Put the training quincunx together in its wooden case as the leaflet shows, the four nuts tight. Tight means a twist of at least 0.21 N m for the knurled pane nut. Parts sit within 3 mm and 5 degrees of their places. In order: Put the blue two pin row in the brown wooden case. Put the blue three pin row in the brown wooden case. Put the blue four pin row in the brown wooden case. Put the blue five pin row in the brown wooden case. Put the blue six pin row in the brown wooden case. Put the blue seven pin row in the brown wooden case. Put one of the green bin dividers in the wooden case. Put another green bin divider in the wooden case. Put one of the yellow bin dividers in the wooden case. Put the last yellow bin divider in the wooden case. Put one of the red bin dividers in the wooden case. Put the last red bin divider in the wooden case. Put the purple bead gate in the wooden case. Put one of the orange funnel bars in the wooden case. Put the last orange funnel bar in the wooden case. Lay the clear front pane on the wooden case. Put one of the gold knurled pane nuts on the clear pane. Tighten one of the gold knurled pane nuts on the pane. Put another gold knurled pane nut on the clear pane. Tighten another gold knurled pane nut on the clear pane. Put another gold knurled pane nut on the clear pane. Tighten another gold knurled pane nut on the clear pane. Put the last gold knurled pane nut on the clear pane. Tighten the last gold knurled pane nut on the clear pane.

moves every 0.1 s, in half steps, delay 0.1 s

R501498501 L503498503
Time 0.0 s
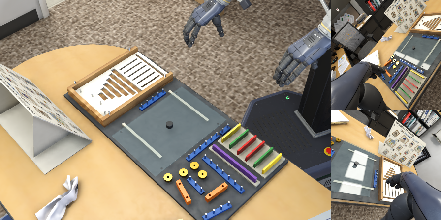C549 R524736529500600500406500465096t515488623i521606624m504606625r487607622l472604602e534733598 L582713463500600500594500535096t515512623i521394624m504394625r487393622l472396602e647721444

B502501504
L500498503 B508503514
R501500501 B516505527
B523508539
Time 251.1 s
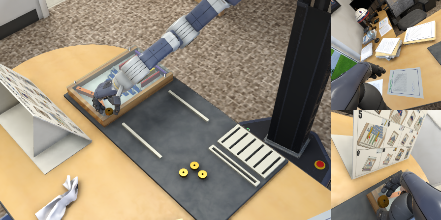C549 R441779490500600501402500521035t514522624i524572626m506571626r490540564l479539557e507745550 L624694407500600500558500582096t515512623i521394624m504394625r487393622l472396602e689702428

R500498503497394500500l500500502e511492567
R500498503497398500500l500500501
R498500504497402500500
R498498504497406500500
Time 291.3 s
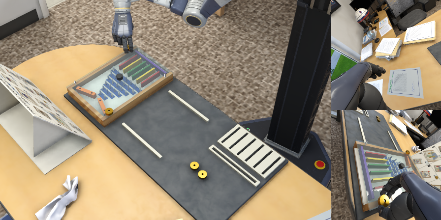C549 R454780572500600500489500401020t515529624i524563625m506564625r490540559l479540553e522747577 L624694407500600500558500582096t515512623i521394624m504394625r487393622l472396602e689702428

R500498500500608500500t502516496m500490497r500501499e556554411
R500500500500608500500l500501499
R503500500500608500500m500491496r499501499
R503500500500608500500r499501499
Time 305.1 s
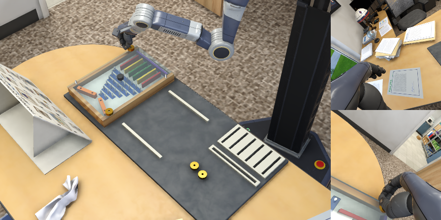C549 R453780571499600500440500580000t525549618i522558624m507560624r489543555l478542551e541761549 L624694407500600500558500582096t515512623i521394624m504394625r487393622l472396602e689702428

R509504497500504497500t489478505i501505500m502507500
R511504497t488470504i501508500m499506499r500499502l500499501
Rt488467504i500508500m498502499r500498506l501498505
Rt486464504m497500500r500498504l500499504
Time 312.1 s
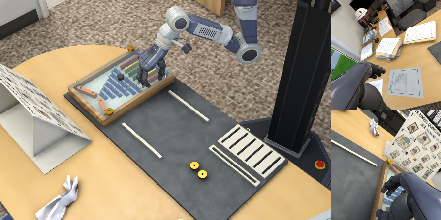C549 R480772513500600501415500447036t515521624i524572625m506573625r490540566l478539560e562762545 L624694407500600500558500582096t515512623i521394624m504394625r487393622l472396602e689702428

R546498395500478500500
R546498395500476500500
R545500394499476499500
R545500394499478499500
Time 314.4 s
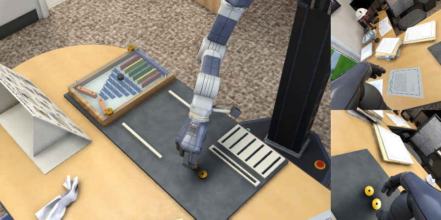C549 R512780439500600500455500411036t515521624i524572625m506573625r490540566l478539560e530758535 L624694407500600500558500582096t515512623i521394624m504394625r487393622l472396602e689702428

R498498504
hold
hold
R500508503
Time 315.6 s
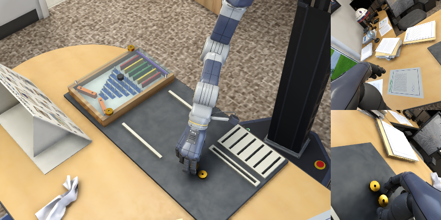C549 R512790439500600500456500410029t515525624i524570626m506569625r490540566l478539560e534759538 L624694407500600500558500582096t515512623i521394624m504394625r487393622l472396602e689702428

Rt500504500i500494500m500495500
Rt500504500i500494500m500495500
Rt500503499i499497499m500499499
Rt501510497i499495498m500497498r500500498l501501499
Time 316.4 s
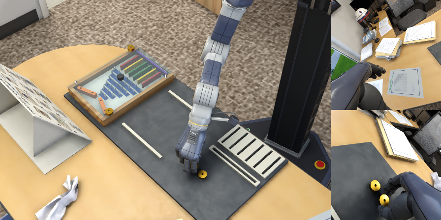C549 R512790439500600500456500410019t515530624i524564625m507565625r490540563l479539557e534759538 L624694407500600500558500582096t515512623i521394624m504394625r487393622l472396602e689702428

R500458503t501515496i498491498
R497442503r500500497l500500498e472488488
R490436510e468488486
R481442518t502516495m499492497r500501497l500501498e473490492
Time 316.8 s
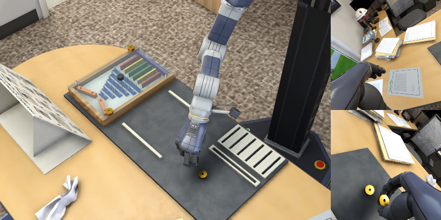C549 R511780440500600500456500410020t515529624i524563625m507565625r490540560l479539554e531758536 L624694407500600500558500582096t515512623i521394624m504394625r487393622l472396602e689702428

R467454532
R448466547500502500500
R429480562r499501499l500501499
R415490573
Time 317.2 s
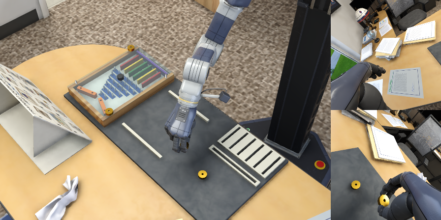C549 R502771447499600500455500411019t515529624i524563626m506564625r490541557l479540552e528757537 L624694407500600500558500582096t515512623i521394624m504394625r487393622l472396602e689702428

R408496580500502500500
R406500584r500501499l500501499
R406500584501504499500
R406500581e480492525
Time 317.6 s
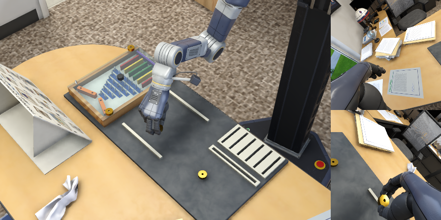C549 R482770465500600500454500411019t515529624i524563626m506564625r490542556l478541551e529758544 L624694407500600500558500582096t515512623i521394624m504394625r487393622l472396602e689703428

R406500581500502500500e474488525
R406498584500504500500e471486522
R407498583e467484520
R406500581501504501500e463480522
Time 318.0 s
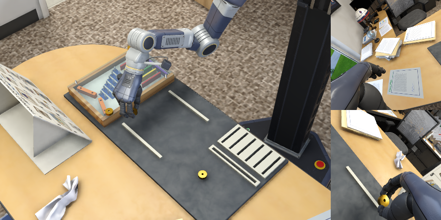C549 R461770483501600500452500412019t515530624i524563626m506564625r490542556l478542551e524756549 L624694407500600500558500582096t515512623i521394624m504394625r487393622l472396602e689703428

R406500581
R407498583500504500500
R407498583
R406498581499504501500
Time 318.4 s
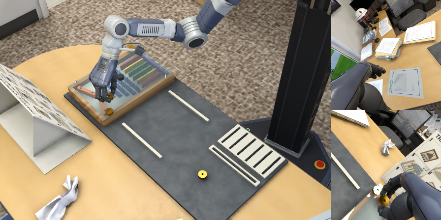C549 R439770501501600500450501414019t515530624i524563626m506564625r490542556l478542551e515750554 L624694407500600500558500582096t515512623i521394624m504394625r487393622l472396602e689703428

R408498580
R412498578501502501500
R420498570501504501500
R432502562
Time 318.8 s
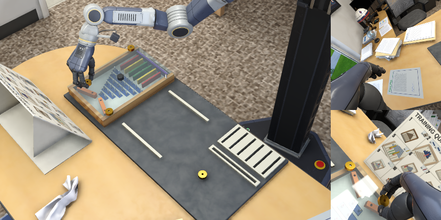C549 R419770518501600500448500415019t515530624i524563626m506564625r490542556l478542551e503740557 L624694407500600500558500582096t515512623i521394624m504394625r487393622l472396602e689703428

R448506547
R464508534500502503500
R478510521
R488508511
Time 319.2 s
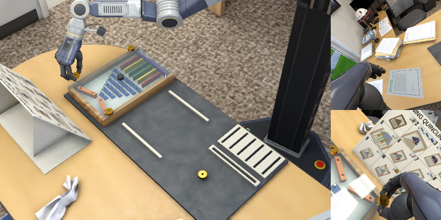C549 R408772528500600500447500415019t515530624i524563626m506564625r490542556l478542551e495730558 L624694407500600500558500582096t515512623i521394624m504394625r487393622l472396602e689703428

R497506506
R500502503
hold
hold
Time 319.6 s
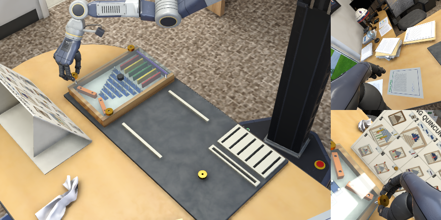C549 R407774529500600500447500415019t515530624i524563626m506564625r490542556l478542551e494729558 L624694407500600500558500582096t515512623i521394624m504394625r487393622l472396602e689703428

R503498500
hold
R503502500
R503506500
R504508499
R504508499
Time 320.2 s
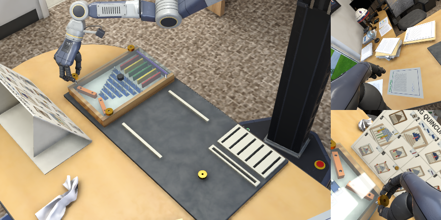C549 R407775529500600500447500415019t515530624i524563626m506564625r490542556l478542551e494729558 L624694407500600500558500582096t515512623i521394624m504394625r487393622l472396602e689702428

R503508500
R503510500
R503510500
R501508501
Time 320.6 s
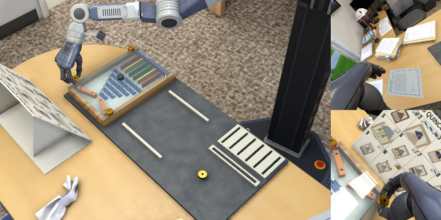C549 R407778528500600500447500415019t515530624i524563626m506564625r490542556l478542551e495730557 L624694407500600500558500582096t515512623i521394624m504394625r487393622l472396602e689702428

R501508501
R501506501
hold
hold
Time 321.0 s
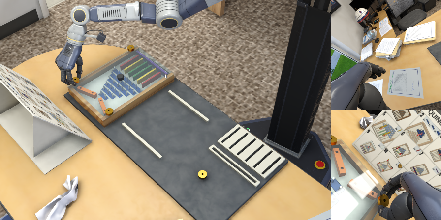C549 R407779528500600500447500415019t515530624i524563626m506564625r490542556l478542551e495730557 L624694407500600500558500582096t515512623i521394624m504394625r487393622l472396602e689702428

R503500500499520499500e514516509
R501500499499542499500
R503500497500568500500e544560477
R503500497501588499500e551568443
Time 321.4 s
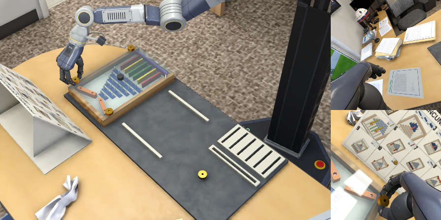C549 R407779528500600500429500429019t514529624i524563625m506564625r490542556l478542551e498734558 L624694407500600500558500582096t515512623i521394624m504394625r487393622l472396602e689702428

R501500499501598499500
R503500500501600499500
R503500500501600501500
R503500500501600501500e500498436
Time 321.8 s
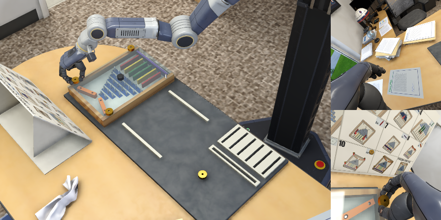C549 R407779528501600500401501486019t514530624i524563625m506565625r490542556l478542551e507745548 L624694407500600500558500582096t515512623i521394624m504394625r487393622l472396602e689702428

R501500499501602499500
R501502499501608499500
R501500499503606500500t503511497i499494498m500494498r500501500
R503500500503582500500t501503499i500498499m500498499r500501500
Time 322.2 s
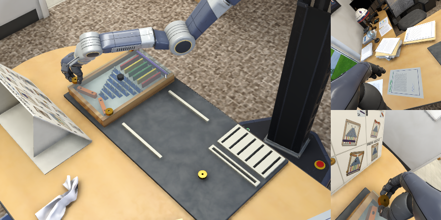C549 R407779528500600499427500568019t514530624i524563626m506565625r490542556l478542551e503740535 L624694407500600500558500582096t515512623i521394624m504394625r487393622l472396602e689702428

R503500500500548500500t500499500i500501500m500501500r500499500
R501498501500506500500t500498500i500502500m500502500r500499500
R501498501501464499500t500497500i500504500m500503500
R501500501499424499500t500496500i500505500m500504500
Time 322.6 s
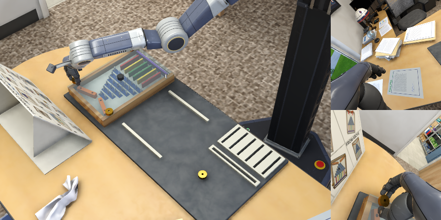C549 R407779528500600500444500583023t514527624i524565625m506567625r490542556l478542551e497732530 L624694407500600500558500582096t515512623i521394624m504394625r487393622l472396602e689703428

R501500501499400499500t501495500i500506500m500504500r500498503l500499501
R503498503500396500500t501497500r500499506l501498505e540546556
R503496503499398501500l500498504
R501498501499400501500r500500503l500499503
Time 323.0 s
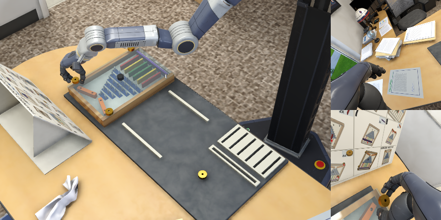C549 R407779528501600500403501524033t515523624i524571625m506571625r490540560l479540554e506744539 L624694407500600500558500582096t515512623i521394624m504394625r487393622l472396602e689702428

R500498503499400501500r500500502l501498503
R500498503499400501500t500504500i500495500m500495500r500500504l501500505
R499496501497402500500e457456541
R500496503497408500500i500495500l500501502
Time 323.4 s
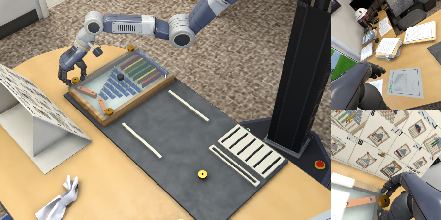C549 R407780528500600501413501450029t515525624i524569625m506569625r490540565l479539559e505743548 L624694407500600500558500582096t515512623i521394624m504394625r487393622l472396602e689702428

R500496506497428500500t500503500i500495500m500495500
R501496501497452500500t500498500i500495500
R503496500499476501500i500494500m500495500
Rt500503499i499497499m500499499
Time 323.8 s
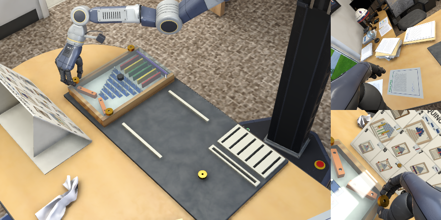C549 R407779528500600500446500416023t515526624i524564626m506564625r490540566l479539560e495731553 L624694407500600500558500582096t515512623i521394624m504394625r487393622l472396602e689703428

Rt501511498i499495498m500497498r500500498l500500498
Rt502517496i498493497m500494497r500500497
R503498503500506500500t501513497l501500497
R503498500500524500500i498491497r500500497
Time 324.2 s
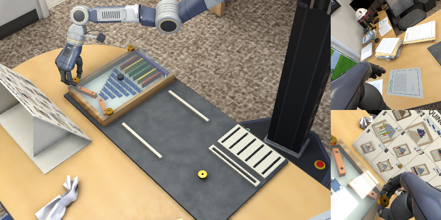C549 R407779528500600500446500416020t515529624i524564625m506563625r490540564l479539558e495731553 L624694407500600500558500582096t515512623i521394624m504394625r487393622l472396602e689703428

R503498500500546500500r500500497l501501497
R503498500500574500500m500493497r500500497e548558460
R503498500500594500500t503513497m500492497r500500497l500500498e552556439
R503498503500602500500t504515496r500501497l500500498
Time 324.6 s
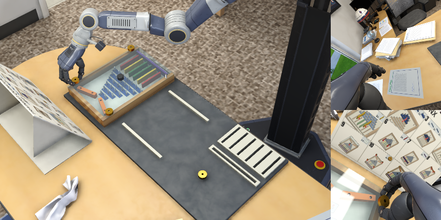C549 R407779528500600500415500447020t513529624i523563625m506563625r490540560l479540555e502740549 L624694407500600500558500582096t515512623i521394624m504394625r487393622l472396602e689702428

R504498502501600499500l500500498
R503498500501598499500t504514496r500501498l500501498
R503500500500600500500i499490497m499491496r499501498
R503500500500602500500
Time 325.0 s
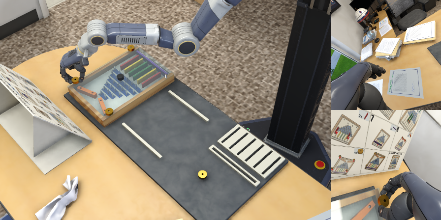C549 R407779528501600499402501520019t514529624i524564625m507563625r490541557l479541552e508745539 L624694407500600500558500582096t515512623i521394624m504394625r487393622l472396602e689702428

R503498500501608499500r499501499l500501499
R500498500504600499500t501508499i499495499m500496499r500501500
R501498501504574499500t500501500i499500500m501500500r501500500l500500501
R503496500501536499500t500499500i500502500m500502500l500499501
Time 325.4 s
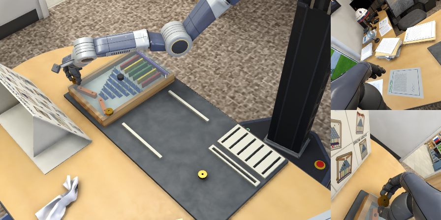C549 R407780528500600499437500577020t514528624i524563625m506563624r490542556l478542551e500736529 L624694407500600500558500582096t515512623i521394624m504394625r487393622l472396602e689702428

R503498500500492500500t501498500i500503500m500503500
R501498501500452500500t501497500i500504500m500503500
R501498501500418500500t501496500i500505500m500506500r499499502l501500501
R503498500500400500500r499500504l501498503
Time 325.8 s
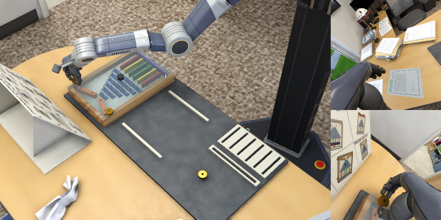C549 R407779528500600500429500571027t515526624i524568625m506567625r491542557l478541552e500736529 L624694407500600500558500582096t515512623i521394624m504394625r487393622l472396602e689703428

R503500503500398500500r500499503e533542555
R503500503500400500500t500499500r500499506l500499504
R501500501499400499500l500500503
R500498503497400500500t500501500i500498500m500499500r500500505l500500504
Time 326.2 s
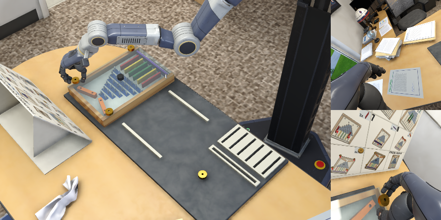C549 R407779528501600501400501501033t515523624i524571625m506571625r490540562l479539556e508746539 L624694407500600500558500582096t515512623i521394624m504394625r487393622l472396602e689703428

R500498503497400500500t500504500i500495500m500496500
R500498503497398500500i500495500e451450544
R500498503497410500500t500504500i500495500m500496500
R501496504497434500500t500503500i500495500m500496500
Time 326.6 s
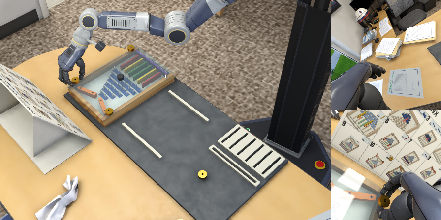C549 R407780528500600501427501432026t515526624i524566625m506568625r490540566l478539560e501740548 L624694407500600500558500582096t515512623i521394624m504394625r487393622l472396602e689703428

R503496500497460500500t500503500i499500500m500496500
R503496500499482501500t500501500m500501500
Rt500505499i499496499m500499499r500500499
Rt501511497i499492498m500495498r500500497l501500497
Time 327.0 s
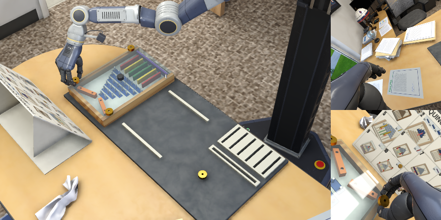C549 R407779528500600500447500415023t515528624i523565626m506566625r490540566l478539560e494731551 L624694407500600500558500582096t515512623i521394624m504394625r487393622l472396602e689703428

R501498501
Rt501511497i499493498m500494498r500500497
Rr500500497l501501497
Ri499493498
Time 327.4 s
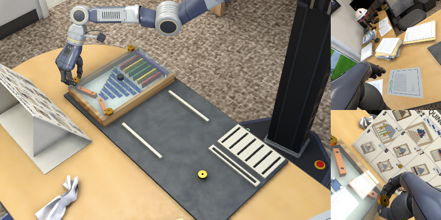C549 R407779528500600500447500415020t516529624i524563625m506565625r490540563l479539557e495731551 L624694407500600500558500582096t515512623i521394624m504394625r487393622l472396602e689702428

Rt500511497r500500497l500501498
Rt500512497r500500497l500500498
Rl500500498
Ri499492498m500494498r500501497l500501498
R503498500500504500500t501513496
